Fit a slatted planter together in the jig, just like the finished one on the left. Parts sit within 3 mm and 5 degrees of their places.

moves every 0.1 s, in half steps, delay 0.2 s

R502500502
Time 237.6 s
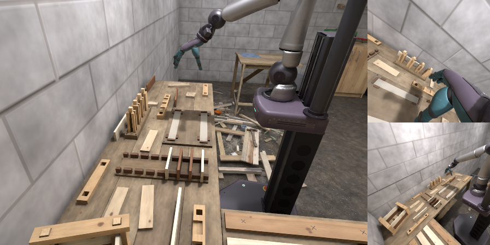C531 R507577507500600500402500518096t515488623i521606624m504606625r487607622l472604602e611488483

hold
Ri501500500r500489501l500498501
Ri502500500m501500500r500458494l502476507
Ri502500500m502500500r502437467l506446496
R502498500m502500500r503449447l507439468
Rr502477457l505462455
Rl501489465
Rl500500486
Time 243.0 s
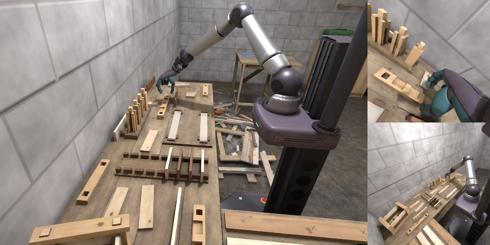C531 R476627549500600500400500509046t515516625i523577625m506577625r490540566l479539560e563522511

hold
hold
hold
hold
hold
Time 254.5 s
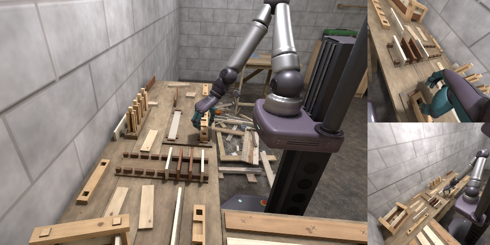C531 R526630460501600500414501449045t515517625i524577625m507578625r490540566l478539560e592507505

R488498366498424500500
R488496366498424500500
R490496366498424500500
R490496366498424500500
R490498366498424500500
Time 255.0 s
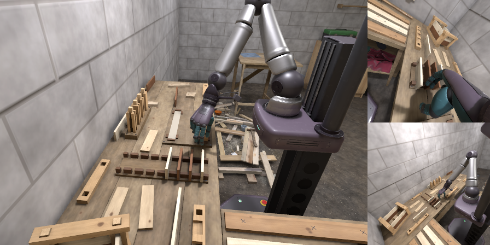C531 R524629436501600500446501416045t515517625i524577625m507578625r490540566l478539560e571508498

R490498366498424502500
R490498364498424502500
R490496366500424502500e402536404
R490496366500424500500e405540398
R490496366500424500500e411548393
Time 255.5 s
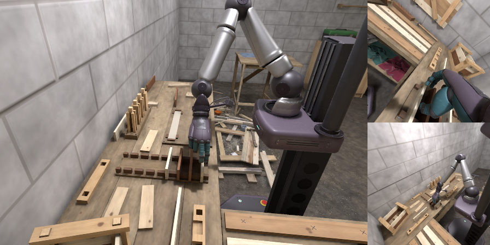C531 R521629407500600500500500400045t515517625i524577625m507578625r490540566l478539560e550513485

R490496366498424500500e415556390
R490498366498424500500
R488498368498424500500
R488498368500424500500
R488496368500424500500
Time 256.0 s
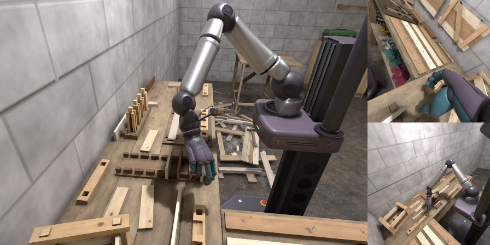C531 R518628381500600500550500414045t515517625i524577625m507578625r490540566l478539560e532522464

R490496368500424502500
R490496368500424502500
R490500370498426502500
R489506374498428500500
R491524390500438500500
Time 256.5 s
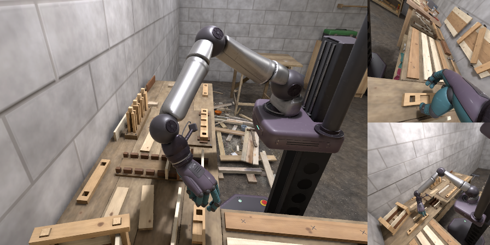C531 R516628357501600500584500446045t515517625i524577625m507578625r490540566l478539560e522538437

R494540410500448500500
R496550442500466502500
R498548470
R501534490500492502500
hold
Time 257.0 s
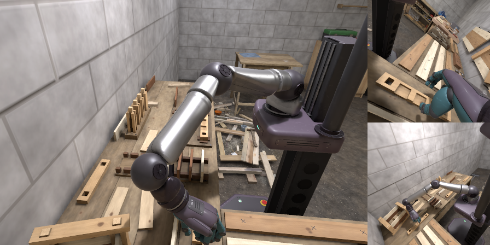C531 R513633333501600500599499489045t515517625i524577625m507578625r490540566l478539560e526558407

hold
hold
hold
hold
hold
R503498504
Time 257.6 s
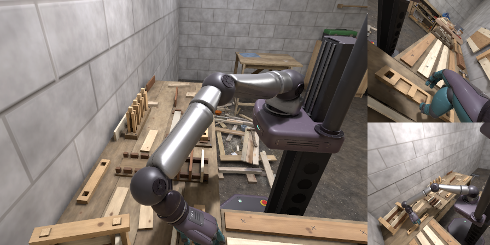C531 R513638332500600500600500493045t515517625i524577625m507578625r490540566l478539560e527563404

hold
R503496506
hold
hold
R502498502
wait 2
R504514501
R505530503
R505546503
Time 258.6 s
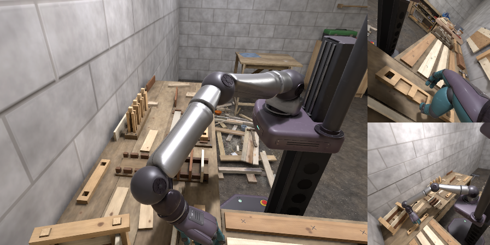C531 R513638332500600500600500492045t515517625i524577625m507578625r490540566l478539560e527562404

R503552504
R502544502
R502534502t500505500i500495500m500495500
R502520502
R502512502t500505500i500495500m500495500
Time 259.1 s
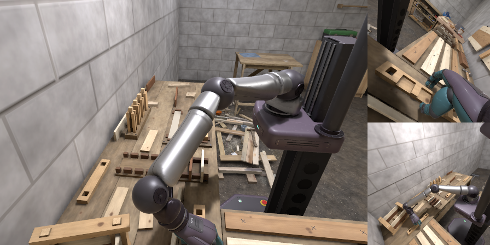C531 R513646332500600500600500492045t515517625i524577625m507578625r490540566l478539560e527567403

Rt500505500i500495500m500495500
Rt500505500i500495500m500495500
Rt499500500i500499500m500495500
Rt500506498i499497499m500498499l501500499
Rt501513497i499494498m499496498r500500497l501500497
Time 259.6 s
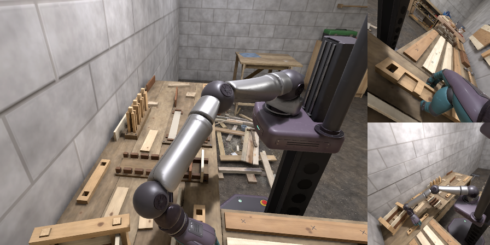C531 R513649332500600500600500492034t516522625i524571626m507571625r490540566l478539560e527568403

Rt501520495i499492498m499494497
Rt501518496r500500497l501500497
Ri499491498m500492498r500500497l501500497
R502492502
R503472504498502500500r500500497l500500498
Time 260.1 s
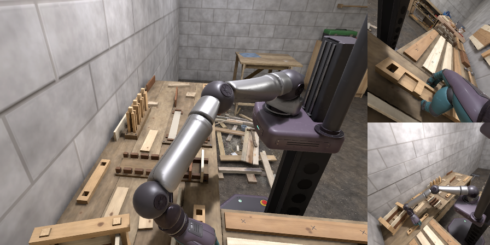C531 R513649332500600500600500492031t515524624i524570625m506570625r490540563l479539556e527569403

R502446512498506500500r500500497l500500498
R497414537498520500500
R493398566500534500500r500501498l500501498
R487410601500552500500
R486434623500566500500
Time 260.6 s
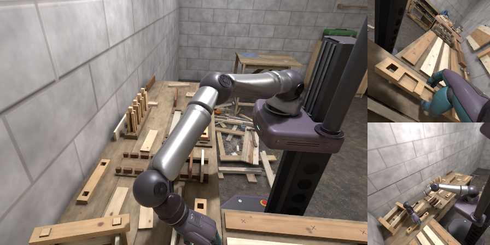C531 R513641334500600499599500487031t515524624i523570625m506570625r490540558l479539553e526563406

R486462637500574500500r499501499l500501499
R487478641500576500500
R487486643500576498500
R487490643500576498500r500501499l500501499
R487492645500578498500
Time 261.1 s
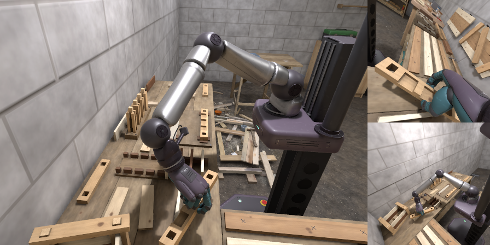C531 R510630358499600500584500446031t515524624i523570625m506570625r490542557l478541551e521540437

R485492643500578500500
R485492643500578500500
R485492643500576500500
R485492643500576500500
R485492643500576500500
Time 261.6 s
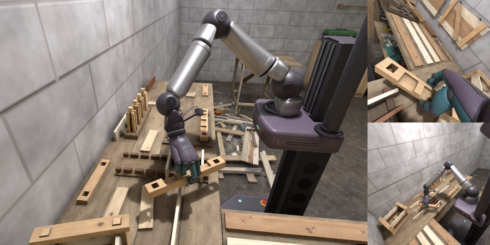C531 R506629386500600500545500411031t515524624i523570625m506570625r490542556l478542551e530526465

R485492643500576500500
R485492643500576500500
R485492641500576500500
R485490641502578500500
R485490641502578500500
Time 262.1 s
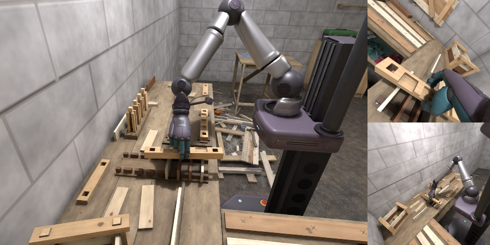C531 R503628414499600499495499400031t515524624i523570625m506570625r490542556l478542551e546516485

R485492641502578500500
R483492642500576500500
R483492642500576500500
R485492641500576500500
R485492641500576500500
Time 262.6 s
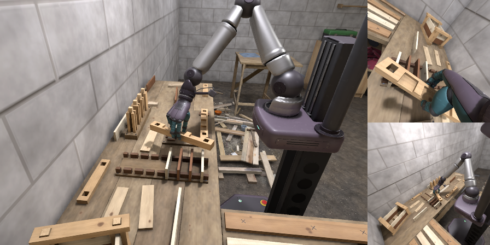C531 R500626441500600500445500416031t515524624i523570625m506570625r490542556l478542551e563510495

R485492641500576500500
R485492641500578500500
R483492642502578500500
R485496639502578500500
R484512637502576500500
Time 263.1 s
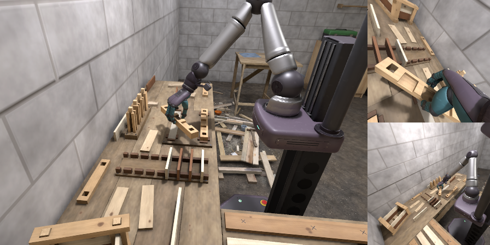C531 R496625469500600499411500455031t515524624i523570625m506570625r490542556l478542551e574507498

R485532629502570500500
R488560605500558500500
R492578576500542500500
R498578545
R499564522502512500500e483560557
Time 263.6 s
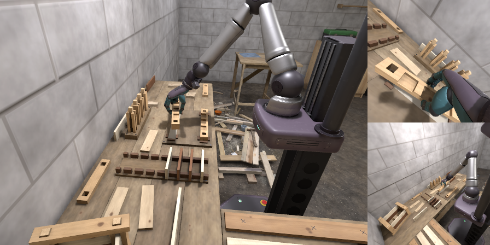C531 R493630494500600499400500501031t515524624i523570625m506570625r490542556l478542551e574507498

R501540508e491540538
Re497524521
R502506498
hold
hold
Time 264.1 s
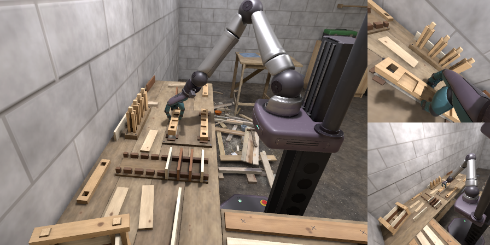C531 R492641498500600500400500509031t515524624i523570625m506570625r490542556l478542551e570517508

hold
hold
hold
R502498498t503517496m499492497r500501500
R501498496
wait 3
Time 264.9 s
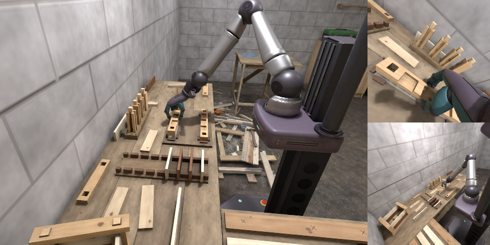C531 R492641498500600500400500508031t516523624i523570625m506569625r490543556l478542551e570518508

Rt500518496
hold
hold
R500500500498498500500
R500506500498494500500
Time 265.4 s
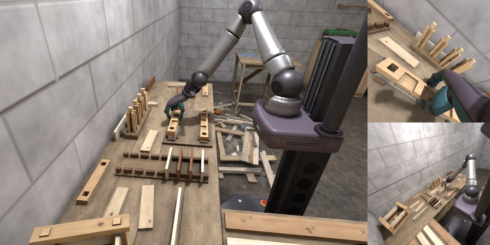C531 R492641498500600500400500508031t516524625i523570625m506569625r490543556l478542551e570517508

R500510500
R502512500
R502512500500498500500
R502512500
R502510500
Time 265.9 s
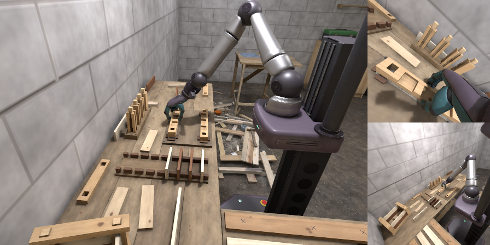C531 R492643498500600499400500506031t515524625i523570625m506569625r490543556l478542551e570519510

R502510498
R502512498
R502512498
R502510500
hold
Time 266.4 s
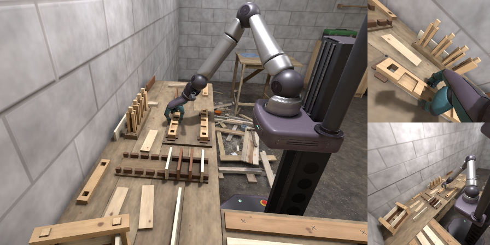C531 R492645498500600499400501505031t515524625i523570625m506569625r490543556l478542551e570522512

R502498500
hold
hold
hold
Rt500518495i500492498m501493498
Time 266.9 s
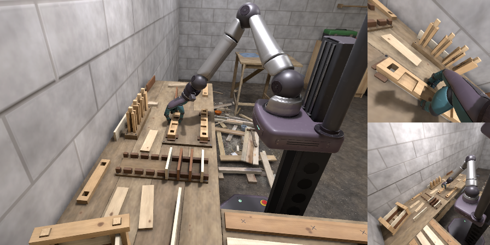C531 R492645498500600499400500506031t516523625i523569625m506569624r490543556l478542551e570522512

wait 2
R502500500498500500500
R504502499496498501500
R504504499
R502506500496498501500
R502506500
hold
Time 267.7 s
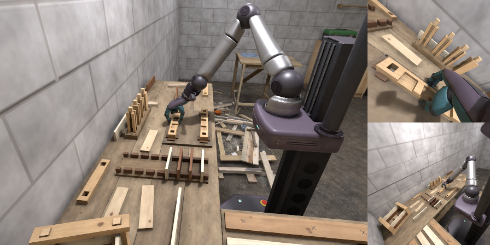C531 R492646498500600498400501505031t516524624i524570625m507570625r490543556l478542551e570523513

R502504500500500500500
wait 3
Rt499510498i499495499m500496499
R502502498t500502500i500499500m500499500
R502500498t500498500i500502500m500502500
Rt500496500i500504500m500504500
Rt500495500i500505500m500505500r500499501l500499501
Ri500505500m500505500r500500503l501497503
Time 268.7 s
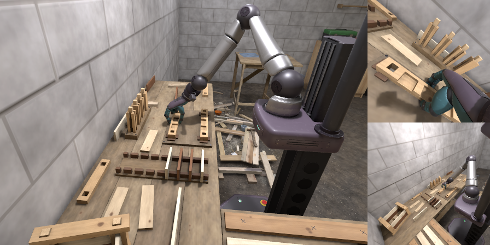C531 R492646498500600497400500505033t516522625i524571625m507570625r490543556l478542551e570523514

R502496500t499498500i500502500r500499504l500499504
Rr500499503l500499503
Rr500497504l500500505
Rr500498504
R502496500r500498503l501500504
